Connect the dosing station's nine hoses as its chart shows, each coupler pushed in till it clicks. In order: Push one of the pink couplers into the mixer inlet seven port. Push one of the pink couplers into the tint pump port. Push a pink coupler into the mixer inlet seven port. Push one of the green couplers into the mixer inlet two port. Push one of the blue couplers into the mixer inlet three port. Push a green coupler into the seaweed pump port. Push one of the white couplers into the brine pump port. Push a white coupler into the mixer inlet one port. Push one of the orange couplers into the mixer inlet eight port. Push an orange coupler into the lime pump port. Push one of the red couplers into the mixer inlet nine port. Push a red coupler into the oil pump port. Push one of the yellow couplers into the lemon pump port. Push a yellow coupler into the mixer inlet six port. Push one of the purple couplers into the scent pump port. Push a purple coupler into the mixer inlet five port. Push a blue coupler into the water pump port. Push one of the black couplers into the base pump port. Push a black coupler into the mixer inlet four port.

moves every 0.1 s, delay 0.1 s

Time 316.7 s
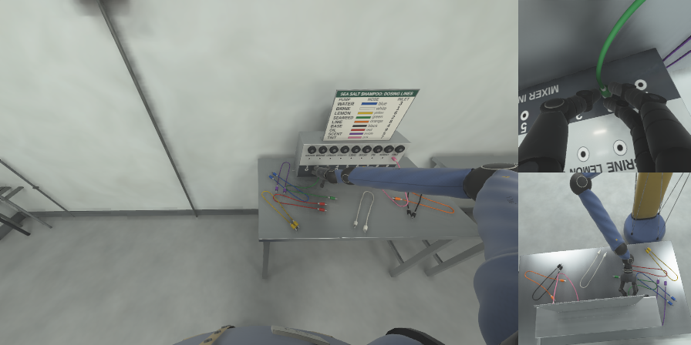C543 R604702466503560580407473524006t500482677i515515678m485508678e658584325

Rt500507498i500495499m500500499
Ri500495499
hold
R498498502
R498498504
R499498506
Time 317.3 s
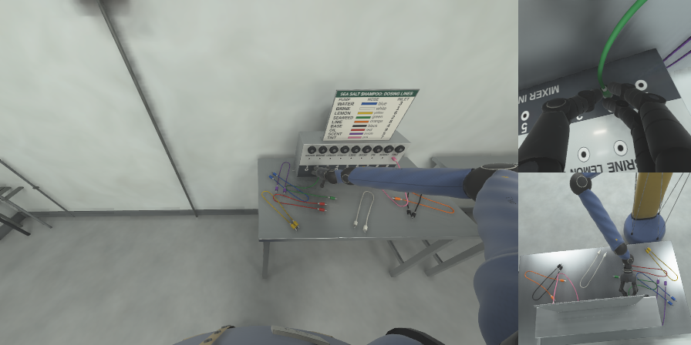C543 R604702466503560580407473524002t500485676i515514678m485507677e658585325

R499498507
R499497509
R499498510
R499498511
R499498510
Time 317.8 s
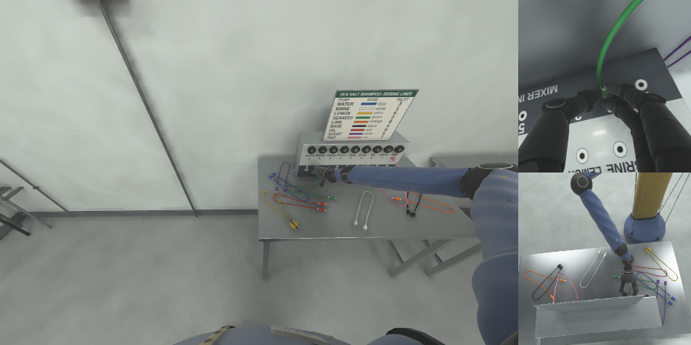C543 R604702468503561579407473524003t500484677i515513678m485507677e657585327

R499498508
hold
hold
R500499505t500504499i500498500
R500499502t500501500i500499500
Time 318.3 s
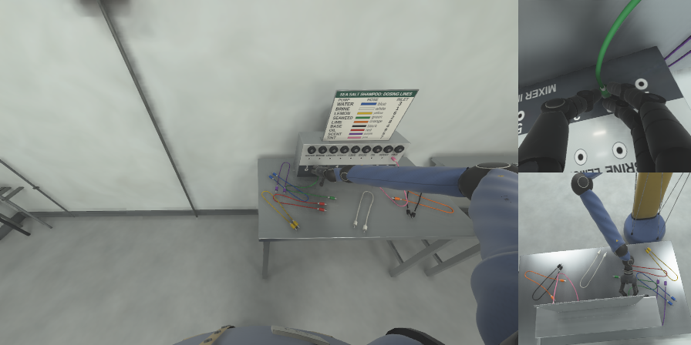C543 R604702469503561579407473524004t500483677i515513677m485507677e656585328

R499499500t500499500i500501500m500501500
R499499499t500498500i500502500m500503500
R499499498t500497500i500504500m500504500
R499498496t500496500i500505500m500506500
R499497493t500491500i500511501m500514501
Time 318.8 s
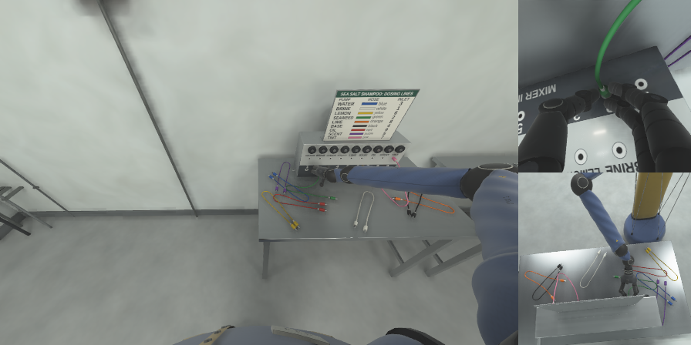C543 R604702467503560580407473524010t500480677i515515677m485510677e657585326

R499496490t500491499i500508501
R500494484t500496500e506496495
R500491480t500501500m500504500
R500484477t500502500m500502500
R499479474
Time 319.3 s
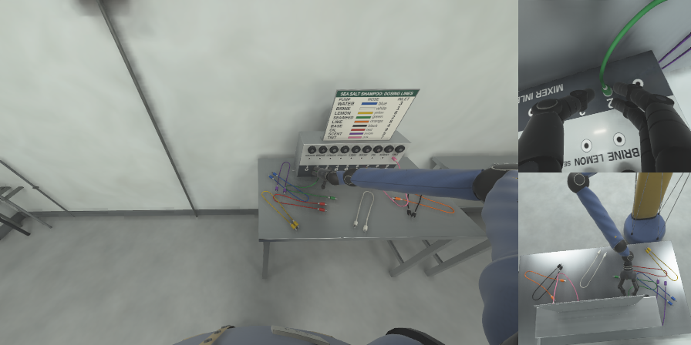C543 R604699460503560580407473524028t500473677i515524678m485523678e661583322

R499474471
R499473469e519487479
R500473467e519485478
R499475467e518488477
R499481473e514492481
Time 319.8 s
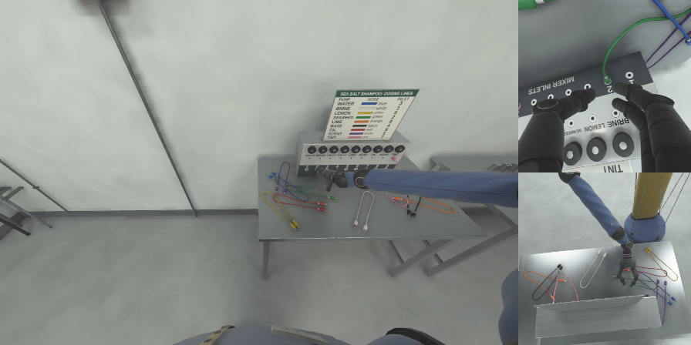C543 R604686443503560580407473524027t500474677i515524678m485524678e671576310

R499487481e509493488
R498493490e504498494
hold
hold
hold
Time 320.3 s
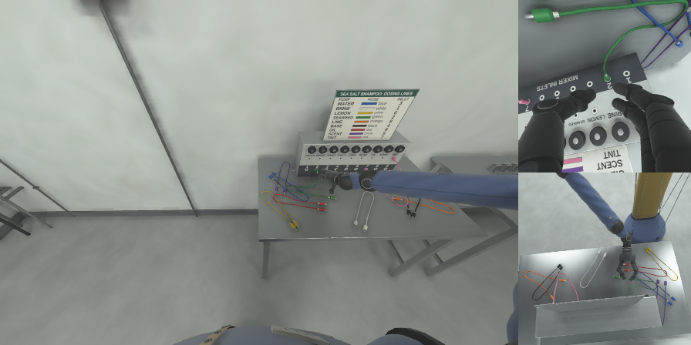C543 R604682437503560580407473524027t500474677i515524678m485524678e676573304

R493499503500496499500
R485500508500491499500
R472504515500488500500
R461507522500487500500e482505526
R455509525500487500500e477507531
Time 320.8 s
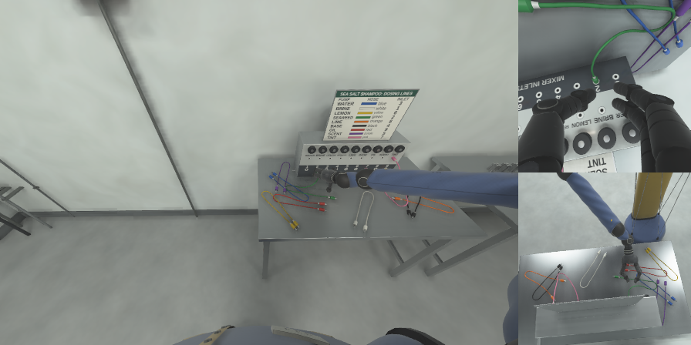C543 R595684443493560579404473511027t500474677i515524678m485524678e674574308

R454509526500488500500e475509531
R455508525500489501500e474510530
R455508524500489501500e472509531
R456508524500489500500
R455508525501489500500
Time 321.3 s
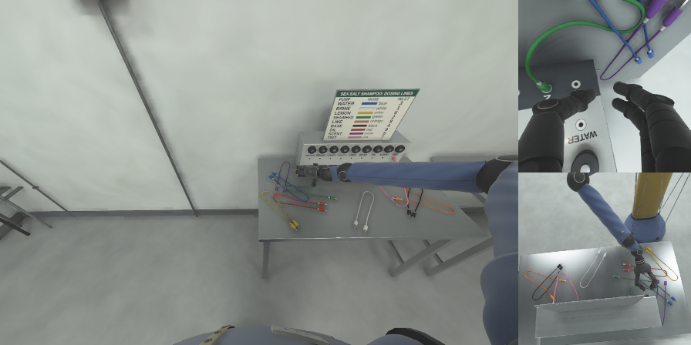C543 R568690458474560575404473488027t500474677i515524678m485524678e657578328

R455509525501490500500e466512529
R455509524500490500500e464511529
R456508524500489500500e464510527
R457509524500489500500e461510528
R459512523500489500500
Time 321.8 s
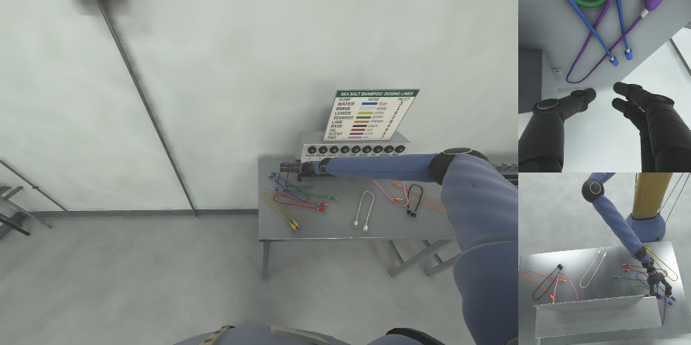C543 R547696471460560569408473471027t500474677i515524678m485524678e643583340

R463515521500490500500
R478517512500492500500
R491515504500495500500
R499509499
R500502498501499500500
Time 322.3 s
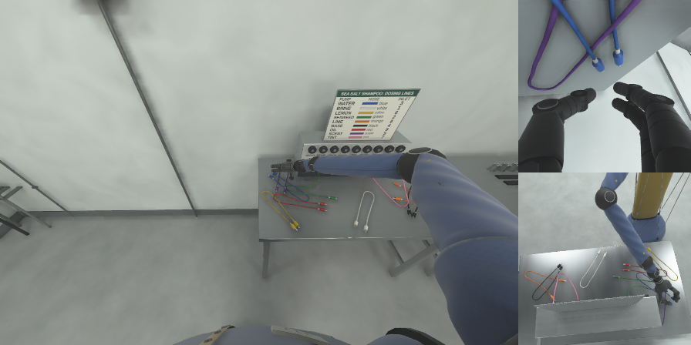C543 R534705478450560562414473458027t500474677i515524678m485524678e627589349

R500498498
hold
R499500499t500503500i500498500m500498500
R499506500499500499500t500504499i500497499
R499512500498499498500t500502500i500498500
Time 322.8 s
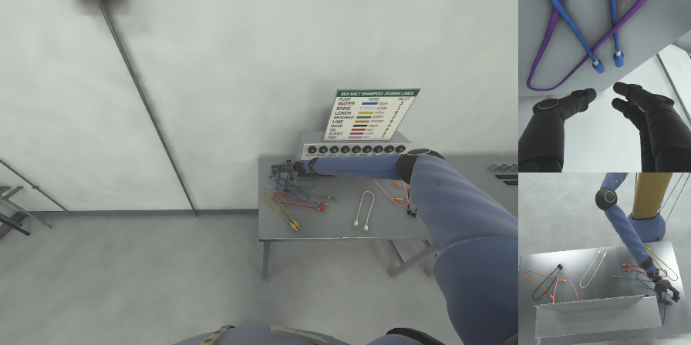C543 R534705479450560562414473457025t500475677i515523678m485524678e627590349

R499517500497498497500t500504499i500497499m500497499
R499520500497498497500t500499500i500501500m500501500e481507507
R498519499497498497500t500499500i500501500m500500501
R499515499
R499510498
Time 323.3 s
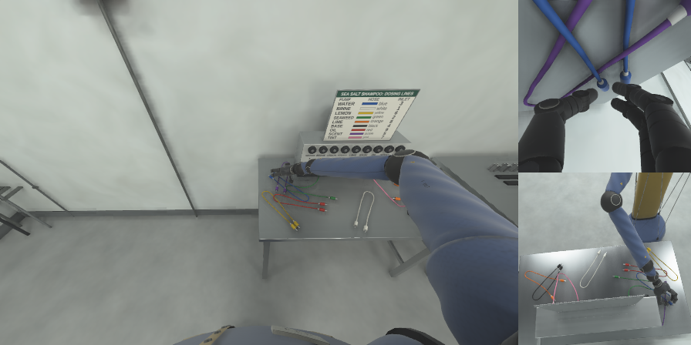C543 R534716479451565557414475455023t500477676i515522678m485523678e620593352

R500506499
hold
Rt500499501
Rt500501501i500497500m500495499
Rt500502501m500494499
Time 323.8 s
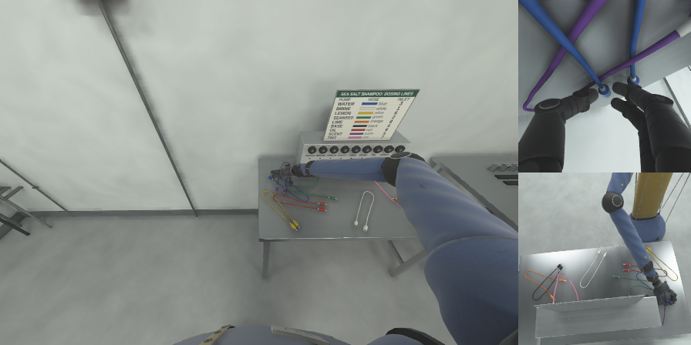C543 R534718479451565558414475455021t500478676i515522678m485522679e618595352

Rt500503501i500496501m500494500
Rt500503501m500495500
Rt500504500i500496500m500495500
Rt500505500i500495500m500495500
Rt500505500i500495500m500495500
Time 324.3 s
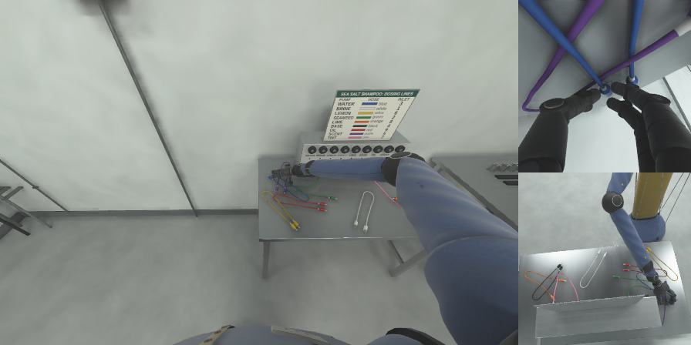C543 R534718479451565557414475455011t500483677i515519678m485514678e618595352

Rt500499500i500499500m500495500
Rt500501500i500499500m500498500
Rt500511496i500491497m500494497
Rt500521491i500483494m500487494
Rt500526486i500477490m500482490
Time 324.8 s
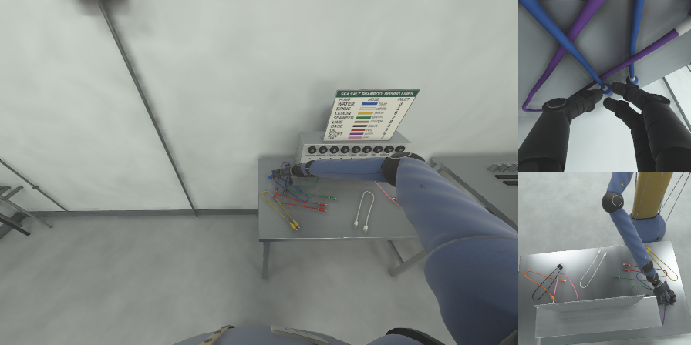C543 R534718479451565557414474455003t500487676i515519678m485507677e618595352

Rt500520489i500479492m500489494
Rt500514493i500482494m500496498
Ri500480493
Rt500520490i500475490m500491496
Rt500521489i500474489m500490495
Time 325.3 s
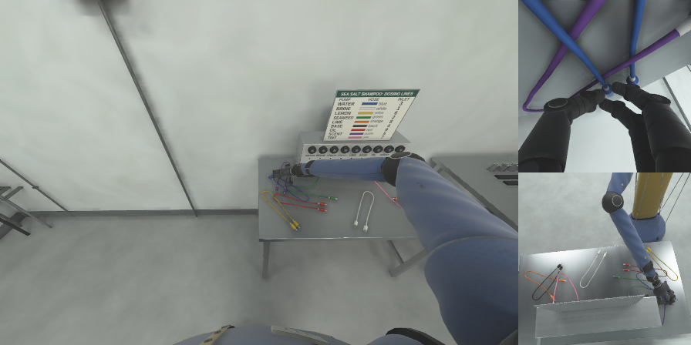C543 R534718479451565557414474455000t500489675i515520678m485501674e618595352

R499497499
R499491499
R499482499t500519490i500475490m500493496
R499474499t500513494i500480493m500497499
R499475498t500508497i500484495m500501501
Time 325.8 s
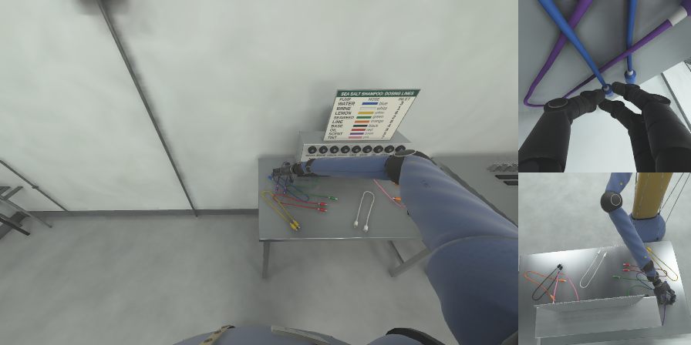C543 R534713479451566558414475456000t500489675i515520678m485500673e620593351

R499482498t500507498m500501501
R499490499t500508497i500485495e497495504
R499495500e495498504
Re495503503
hold
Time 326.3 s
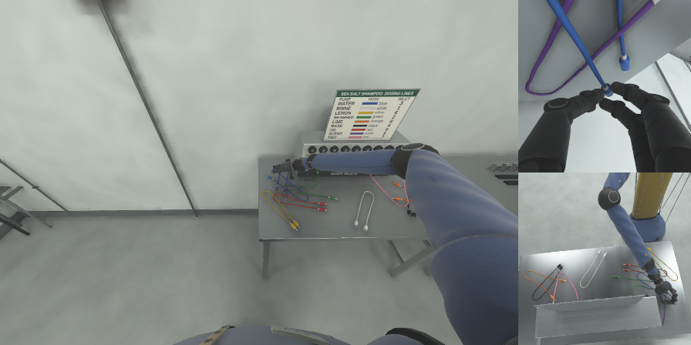C543 R534707479451566557414475455000t500488676i515519679m485501675e623587352

R500498498
R503493494
R508488489500501500500
R513481482500502500500
R516476478500502500500
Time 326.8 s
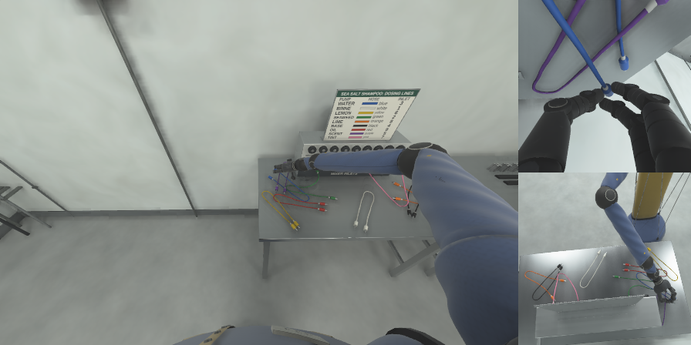C543 R537704476452566558414475457000t500488676i515519679m485501675e626585350

R519473475500502500500t500510495i500484494m500499499
R522473474500503500500t500513494i500482493m500497498
R526474475500504500500t500515493i500480492m500495497e532484479
R530476475500505500500t500517492i500478491m500494497e532484477
R535478476500506500500t500520490i500476490m500492496e532486475
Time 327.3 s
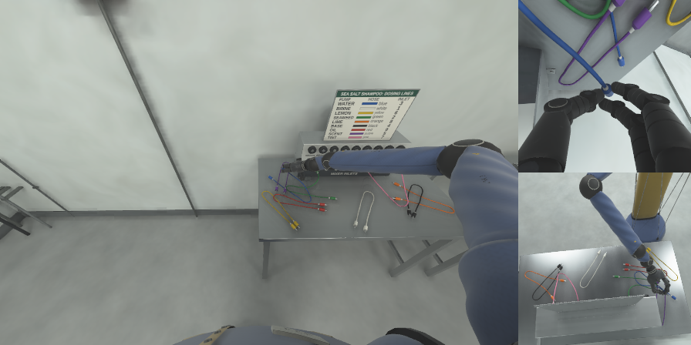C543 R551690462457565562410475463000t500489676i515519679m485500674e648574337

R539481477500507501500t500522488i500474488m500491495e532488473
R543484479500508501500
R546488482500509500500t500522489i500473488m500491495
R547493484500510500500t500519490i500475489m500493496
R547498485501511500500t500517492i500476490m500494497e522500473
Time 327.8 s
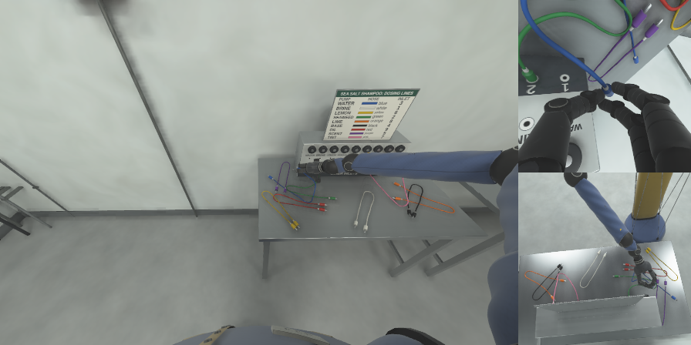C543 R575682451467565569406475478000t500489675i515519679m485499673e665569321

R548504488501512500500t500514493i500478491m500496498e517501478
R547508491501513500500t500509497i500483494m500500501e514506480
R546514493501513500500e511509483
R544517495501514500500e507509488
R541519500501514500500t500513494i500481493m500497498e503512493
